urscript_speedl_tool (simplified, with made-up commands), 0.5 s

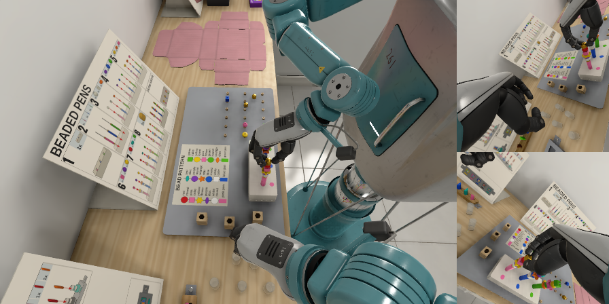R 86 484 298, 0 100 -1, -99 0 11, 10, tips 14 33 124, 24 59 126, 6 57 125. L 48 448 85, 0 100 0, 85 0 -53, 13, tips 17 -27 106, 17 -66 107, 6 -44 74. Base. Camera 660, -1 84 55, 100 1 0

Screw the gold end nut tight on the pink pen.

right: speedl(in_tool([0.001, 0.000, 0.000, 0.02, 0.00, -1.68]), a=5)
right: rq_move(207)
right: set_thumb([0.001, -0.005, 0.000])
right: set_index([0.000, 0.010, 0.000])
right: set_middle([0.000, 0.013, 0.000])
left: speedl(in_tool([0.000, 0.000, 0.000, 0.00, 0.00, 0.00]), a=5)
left: rq_move(220)
left: set_thumb([0.000, 0.000, 0.000])
left: set_index([0.000, 0.000, 0.000])
left: set_middle([0.000, 0.000, 0.000])
set_base([0.000, 0.000, 0.000])
